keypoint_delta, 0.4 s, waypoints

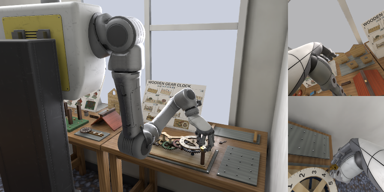R 258 508 888, 1 100 2, 56 1 -83, 16, tips 16 34 134, 25 64 135, 7 67 135, -11 46 60. L -286 237 1386, 0 100 0, -33 0 -94, 104, tips 9 10 133, 25 -112 135, 7 -113 135, -11 -113 131. Base. Camera 607, -1 29 96, 100 2 0

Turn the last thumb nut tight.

R496501502512501486487500506t500519493i499495498m499492497r500499501 L500500500 B500500500
